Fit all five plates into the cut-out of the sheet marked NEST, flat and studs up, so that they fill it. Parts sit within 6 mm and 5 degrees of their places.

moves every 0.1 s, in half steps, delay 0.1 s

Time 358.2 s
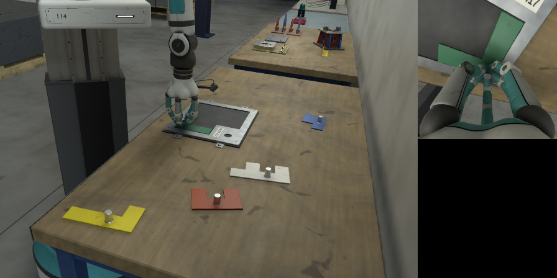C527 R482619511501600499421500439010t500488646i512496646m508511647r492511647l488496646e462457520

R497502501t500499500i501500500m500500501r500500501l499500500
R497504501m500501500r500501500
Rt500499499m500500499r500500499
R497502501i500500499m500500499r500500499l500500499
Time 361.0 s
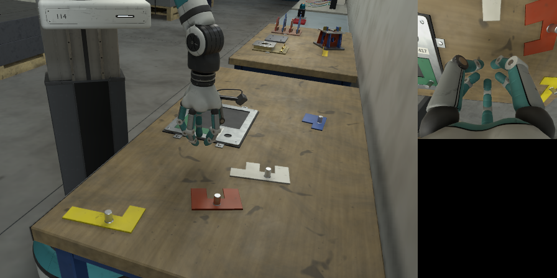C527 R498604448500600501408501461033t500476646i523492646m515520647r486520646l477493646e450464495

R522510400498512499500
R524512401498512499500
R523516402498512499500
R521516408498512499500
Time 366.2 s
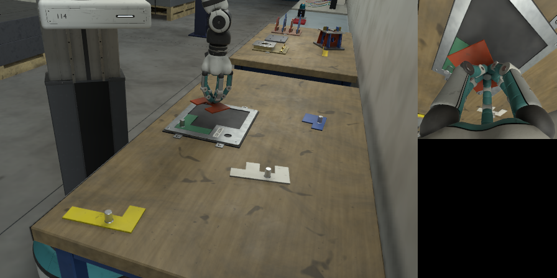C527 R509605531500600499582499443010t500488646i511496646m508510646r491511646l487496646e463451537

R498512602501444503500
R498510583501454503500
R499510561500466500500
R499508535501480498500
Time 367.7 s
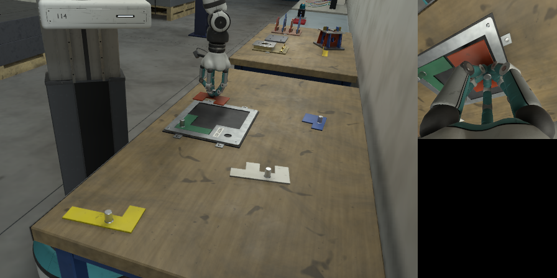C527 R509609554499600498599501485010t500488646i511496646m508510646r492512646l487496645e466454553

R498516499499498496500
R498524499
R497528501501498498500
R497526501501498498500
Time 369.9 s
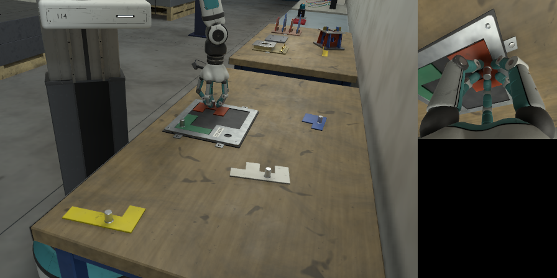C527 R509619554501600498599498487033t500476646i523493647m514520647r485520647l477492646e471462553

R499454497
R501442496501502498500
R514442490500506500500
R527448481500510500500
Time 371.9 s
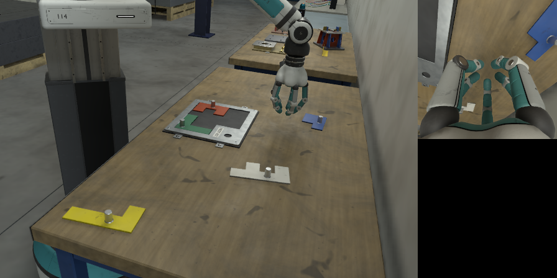C527 R569607514500600500565500424032t500476646i523493647m514519647r486520647l477493646e481494532

hold
hold
hold
hold
R497496501500502500500
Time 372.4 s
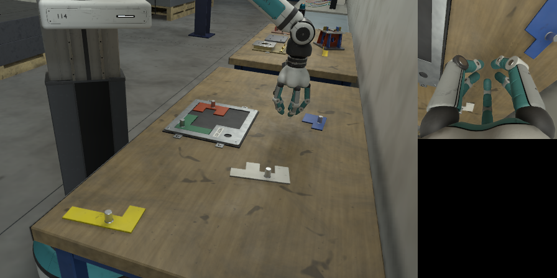C527 R569607514500600500565500424032t500476646i523493647m514519647r486520647l477493646e481494532

R497496503
R497496503500500500500
hold
hold
R495498503
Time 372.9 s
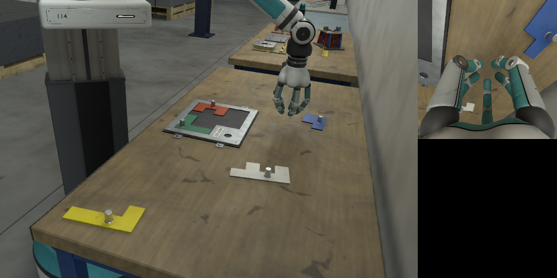C527 R570607514500600500564500423032t500476646i523493647m514519647r486520647l477493646e481494532

hold
B499505500
B498515500
B497525500
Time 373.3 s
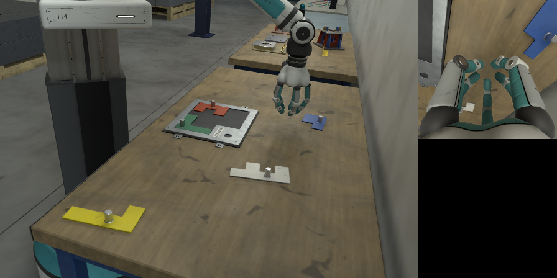C527 R571606516501600500564500423032t500476646i523493647m514519647r486520647l477493646e483494533

B497534500
B496540500
B495544500
B495544500
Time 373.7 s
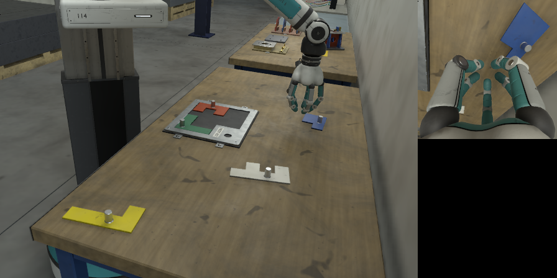C527 R585607522500600500564500423032t500476646i523493647m514519647r486520647l477493646e494495538

B495542500
B495538500
B496532500
B498524500
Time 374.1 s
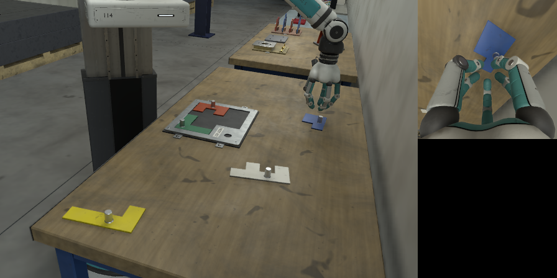C527 R601607530500600500564500423032t500476646i523493647m514519647r486520647l477493646e511494546

B499514500
hold
hold
R496496501
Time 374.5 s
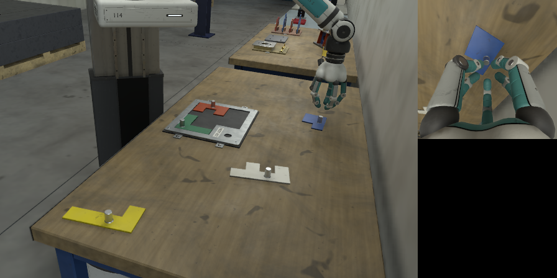C527 R605607532500600500564500423032t500476646i523493647m514519647r486520647l477493646e517493549

hold
hold
hold
hold
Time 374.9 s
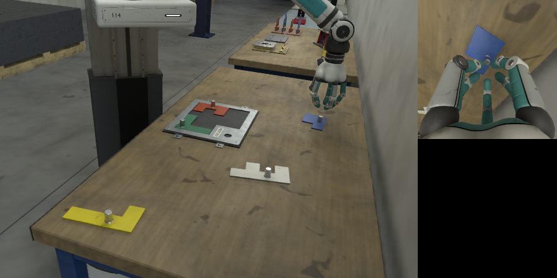C527 R605607532500600500564500423032t500476646i523493647m514519647r486520647l477493646e517494549

hold
R496510501
R496526501
R496540501
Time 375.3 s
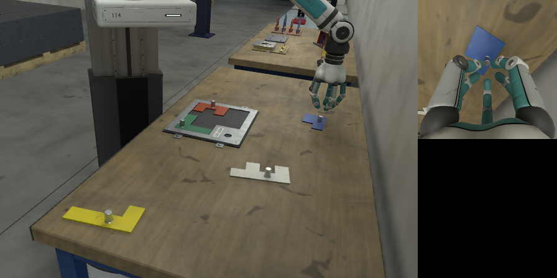C527 R605609531500600500564500423032t500476646i523493647m514519647r486520647l477493646e517495549

R496546501t500501500i498500500m499498500r501499500l501500500
R496542501t500505500i495501500m497495500r503496500l504501500
R497532501
R497518501t500505500i495502500m496495499r503496500l504501500
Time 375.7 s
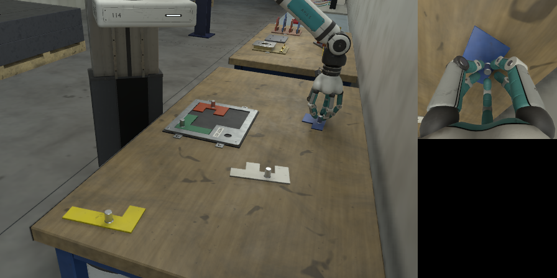C527 R605618531500600500564500423027t500478647i521493647m513517647r487518647l479493646e518503549

R496510501t500505500i495502500m496495499r503496500l504502500
Rt500505500i495502500m496496500r503496500l504502500
Rt500505500i495502500m497496500r503495500l504502500
Rt500503500i495502500m497496500r503495500l505501500
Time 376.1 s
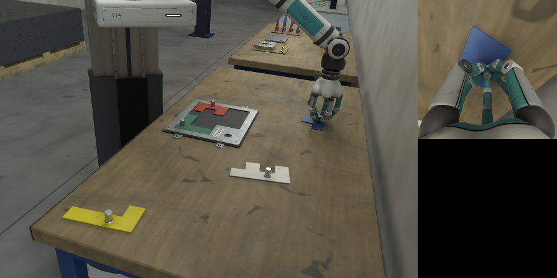C527 R605620531500600500564500423015t500484647i515495647m508512647r491513647l484495646e518506549

Rt500499499i494502499m500500499r503495499l505501500
Rt500501499i498500499m499498499r502498499l501500500
Rt500513493i484505490m490486490r510487490l514505491
R497496503t500523486i471509477m482474478r518476477l527509478
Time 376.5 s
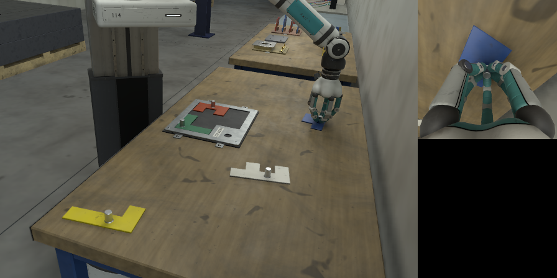C527 R605620531500600500564500423014t500484647i514495648m508512647r491511648l485495647e518506549

R497484503t500524485i469510475m481474476r519474475l529510477
R494468500t500521487i472509479m483476480r517477479l526508481
R482448498500494500500i473509479
R467436498500486500500
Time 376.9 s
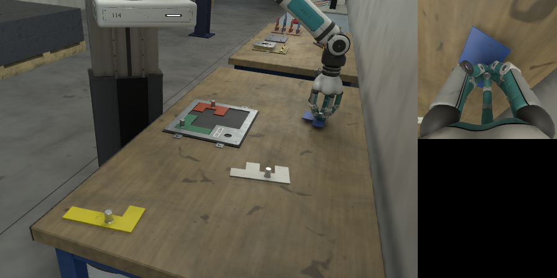C527 R604615531500600500566500425010t500486646i512496646m507510646r492510646l487496646e517499549

R444434497500474500500t500523485i470510476m482474476r519474476l529508478
R422444495499464502500t500527481i465511470m479470470r521471470l533510472
R401460493499452502500t500528480i464512468m478469468r522470468l534510470
R387478491499444502500
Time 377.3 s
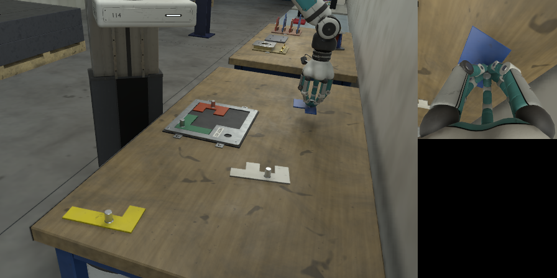C527 R591604530500600500580500440010t500486646i512496646m507510646r492510646l487496646e514481548

R380492488499442502500
R377496489499442502500
R377498489499442502500
R377498489499442502500
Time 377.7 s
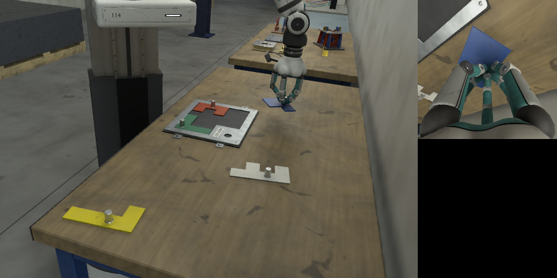C527 R563603527500600499599500485010t500486646i512496646m507510646r492510646l487496646e502459545

R377500489499440502500
R379500490499440502500
R379502490501442504500
R379504490501442504500
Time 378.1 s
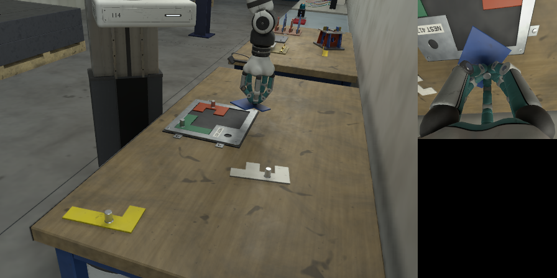C527 R540603525500600499597500524010t500486646i512496646m507510646r492510646l487496646e496451543

R383508491499442502500
R389512491499446502500
R408514493499454502500
R430514494499466502500
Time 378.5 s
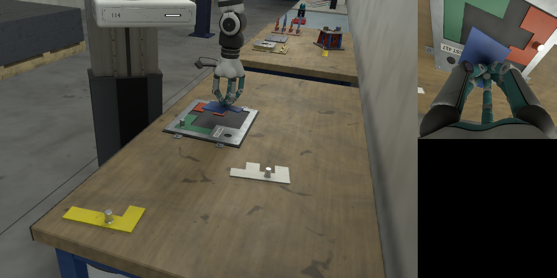C527 R515606523499600499580501561010t500486646i512496646m507510646r492510646l487496646e489446538

R457512497499480502500
R477510499499490502500
R491506501500496500500
R496504501
